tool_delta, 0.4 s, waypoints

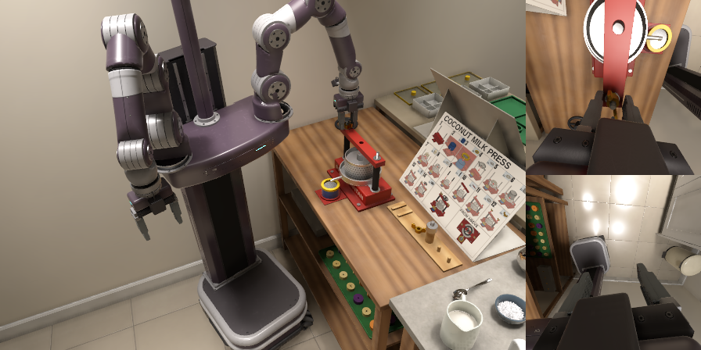R -335 733 740, 1 100 -1, -83 0 -56, 78. L 220 853 1313, -2 100 1, -98 -2 -21, 36. Base. Camera 1831, -7 63 78, 99 11 0

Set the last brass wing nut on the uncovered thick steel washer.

R500500500 L506497473500501500500 B500500501
